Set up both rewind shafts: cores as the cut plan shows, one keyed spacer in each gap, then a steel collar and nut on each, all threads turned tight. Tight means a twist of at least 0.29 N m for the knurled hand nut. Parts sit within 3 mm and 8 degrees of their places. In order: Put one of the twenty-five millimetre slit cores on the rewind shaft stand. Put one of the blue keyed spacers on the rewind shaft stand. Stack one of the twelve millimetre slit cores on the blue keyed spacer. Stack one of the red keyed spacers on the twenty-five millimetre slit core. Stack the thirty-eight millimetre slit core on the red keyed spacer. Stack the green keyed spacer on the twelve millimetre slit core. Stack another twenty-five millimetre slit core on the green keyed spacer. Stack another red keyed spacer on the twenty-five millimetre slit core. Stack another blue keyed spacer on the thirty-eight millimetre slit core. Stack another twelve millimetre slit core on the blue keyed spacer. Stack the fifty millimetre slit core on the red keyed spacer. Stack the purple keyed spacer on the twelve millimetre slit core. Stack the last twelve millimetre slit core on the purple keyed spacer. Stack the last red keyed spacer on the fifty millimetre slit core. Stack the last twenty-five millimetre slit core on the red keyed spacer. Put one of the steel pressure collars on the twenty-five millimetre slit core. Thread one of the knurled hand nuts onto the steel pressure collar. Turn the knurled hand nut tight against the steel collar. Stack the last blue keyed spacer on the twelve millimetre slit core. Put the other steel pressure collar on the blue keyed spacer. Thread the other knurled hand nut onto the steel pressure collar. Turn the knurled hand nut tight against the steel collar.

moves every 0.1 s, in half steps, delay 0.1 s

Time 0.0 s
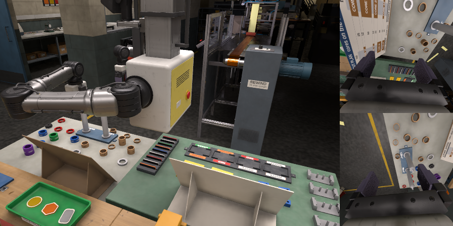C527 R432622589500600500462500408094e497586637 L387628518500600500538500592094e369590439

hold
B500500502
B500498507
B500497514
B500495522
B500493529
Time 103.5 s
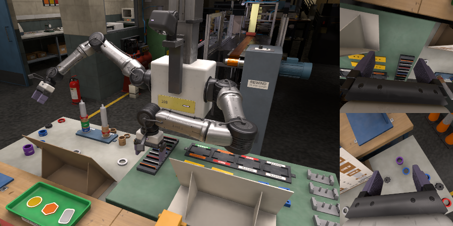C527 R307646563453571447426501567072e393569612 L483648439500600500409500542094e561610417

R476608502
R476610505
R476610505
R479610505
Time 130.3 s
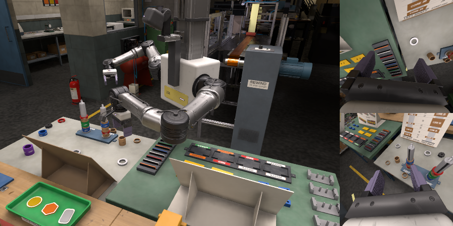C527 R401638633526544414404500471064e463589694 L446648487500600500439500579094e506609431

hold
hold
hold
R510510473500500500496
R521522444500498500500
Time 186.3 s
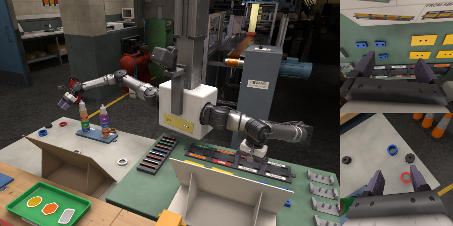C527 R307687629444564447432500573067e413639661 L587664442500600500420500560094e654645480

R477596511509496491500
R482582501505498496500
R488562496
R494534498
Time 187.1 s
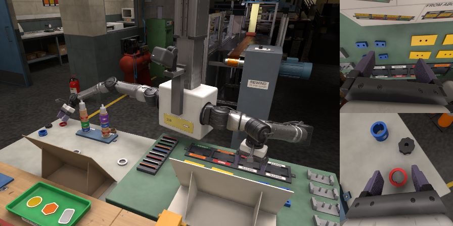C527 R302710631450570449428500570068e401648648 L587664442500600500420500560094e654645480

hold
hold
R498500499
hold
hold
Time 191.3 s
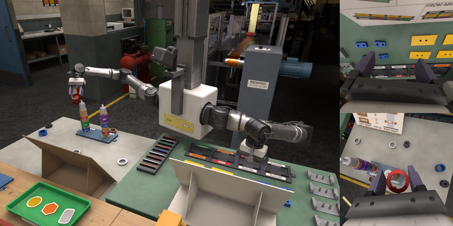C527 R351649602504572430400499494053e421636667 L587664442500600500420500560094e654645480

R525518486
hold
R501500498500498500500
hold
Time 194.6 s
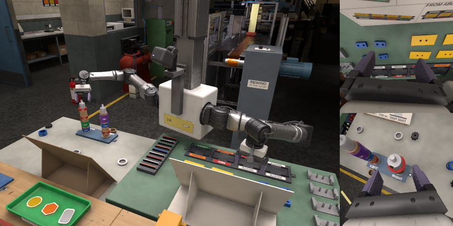C527 R355662612509571430401500487072e427637672 L587664443500600500420500560094e654645481

R481424459
R481424441
R484428434
R484438437
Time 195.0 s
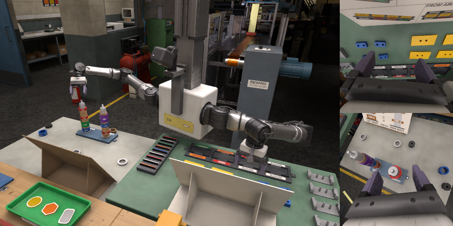C527 R352647604509571430401500487072e421636668 L587664442500600500420500560094e654645481

R487460443
R488482452
R494496471
R498500489
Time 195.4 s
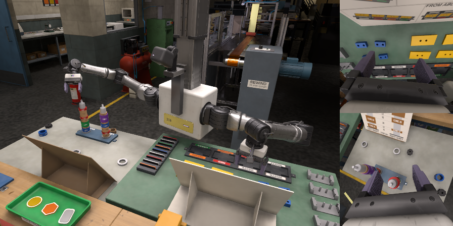C527 R349639593509571430401500487072e413636661 L587664442500600500420500560094e654645481

hold
hold
hold
hold
R500496500 L500496500
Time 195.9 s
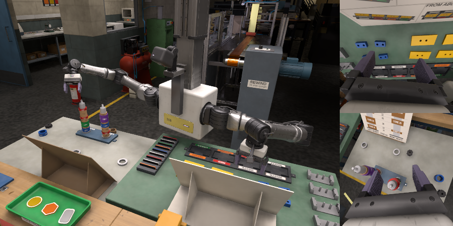C527 R349640592509571430401500487072e412636660 L587664442500600500420500560094e654645481

R500484500e500488500 L500484500e500486500
R500466500e500470500 L500466500e500468500
R500450500e500456500 L500452500e498454499
R500444500e497452498 L500444500e498452496
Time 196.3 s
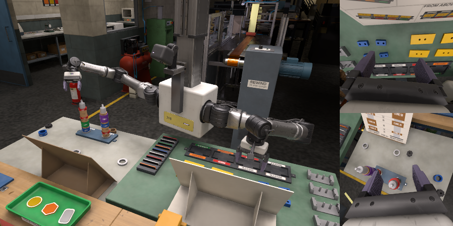C527 R349635592509571430401500487072e412634660 L587659442500600500420500560094e654642480

R500446500e498452499 L500444500e500450497
R500450500e500452500 L500448500e498450499
R500454500e500452500 L500454500e500452500
R500462500e503452502 L500462500e502454504
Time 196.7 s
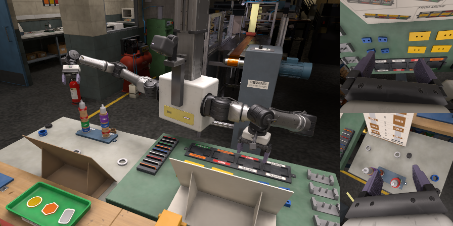C527 R349624592509571430401500487072e412624660 L587648442500600500420500560094e654632480

R498478499e505464504 L500478500e504466505
R500492500
hold
hold
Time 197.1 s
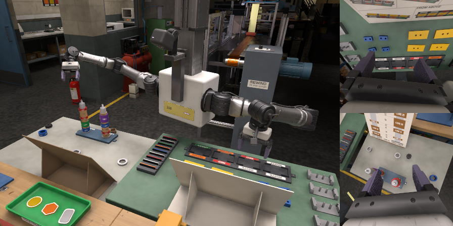C527 R349620592509571430401500487072e412616660 L587644442500600500420500560094e654625481

hold
R504502501500502500488
R525514506500508500500
R549532514500514500500
R570552519500518500500
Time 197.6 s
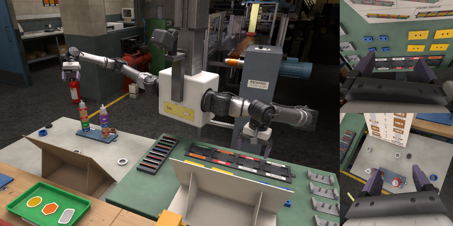C527 R351621592508571430401500489069e414616662 L587644442500600500420500560094e654625480

R577570519500518500500
R575582520500518500500
R569588518500516500500e589506545
R566592518500514500500e580510536
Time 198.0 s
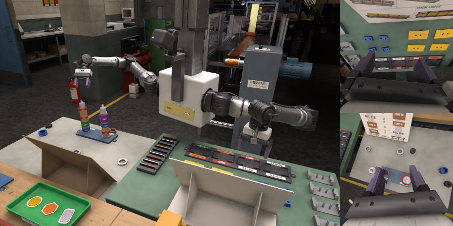C527 R365634596499571429400500502060e433614674 L587644442500600500420500560094e654625481

R564594517500514500500e575510530
R560594516500514500500e565510523
R558596515500512500500
R558596515500512500500
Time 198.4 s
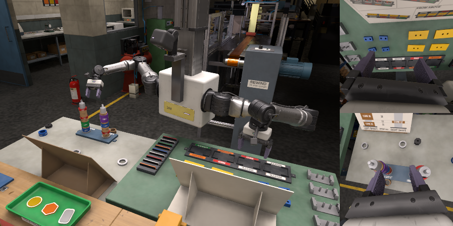C527 R378653600491571430401500512060e448616681 L587644442500600500420500560094e654625480

R558596515501512498500
R557596517501512498500
R555598516500510500500
R552602513500510500500e528520506
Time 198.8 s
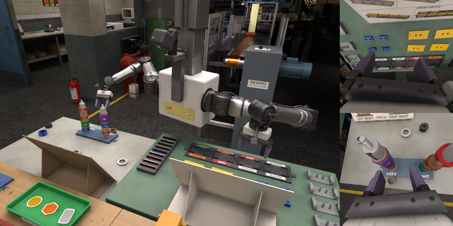C527 R390673603485571431402500521060e458617684 L587644442500600500420500560094e654625481

R549602511501508498500e516524505
R541602505501508498500e494518501 Le499500502
R530600502500506500500e469510495
R517586497e462516495
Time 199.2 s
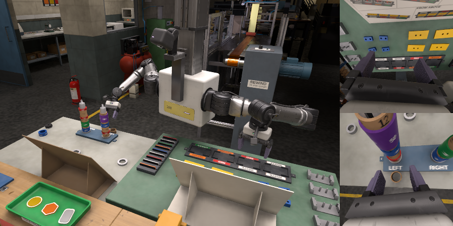C527 R400694605481570432404500527060e462622685 L587644442500600500420500560094e654624481

R506562495e466520495
R501536496e480514497
Re491504499
Re500500500
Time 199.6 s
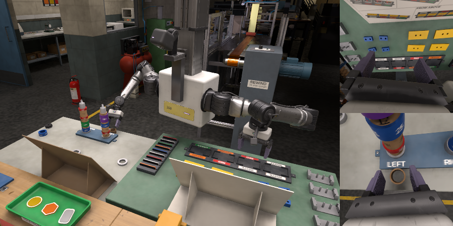C527 R402708604480570432404500528060e456626683 L587644442500600500420500560094e654624481

hold
hold
R501512496500502500497
R499526494500502500497
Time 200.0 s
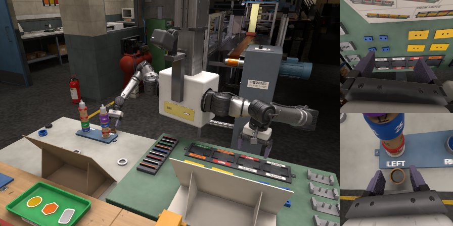C527 R402708604480570432404500528060e456626683 L587644442500600500420500560094e654625481

R499534492
R496532492
R498526493
R498520496
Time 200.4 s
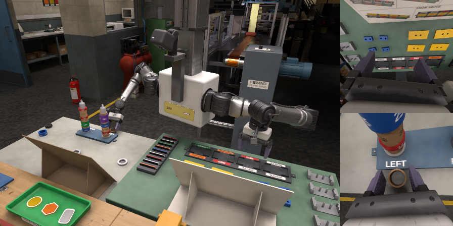C527 R402714603480570432404500529057e452629682 L587644442500600500420500560094e654625481

R501512498
hold
hold
R500500500501500498477
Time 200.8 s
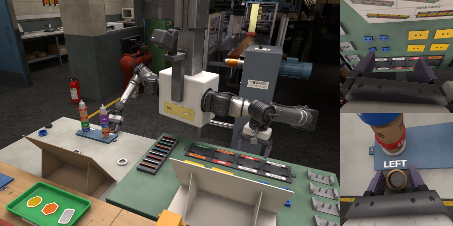C527 R402717602479570432404500529057e450631682 L587644442500600500420500560094e654625481

hold
hold
hold
hold
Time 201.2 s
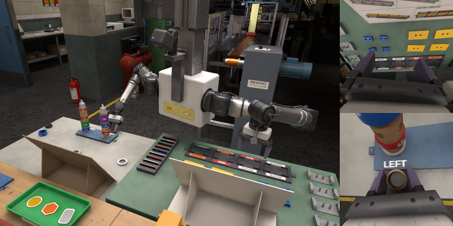C527 R402717602480571432404501529045e449630682 L587644442500600500420500560094e654625481

hold
R500496500
R500470500e514482505
R497440500
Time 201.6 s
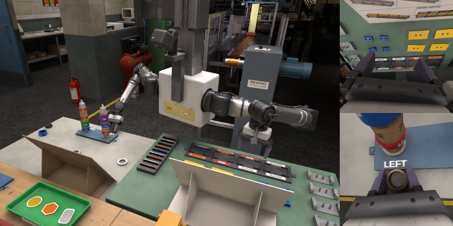C527 R402716602480571432404501529044e449630682 L587644442500600500420500560094e654625481

R490416500500494500500
R481402499499490502500
R471396496499484502500
R464398496500480500500
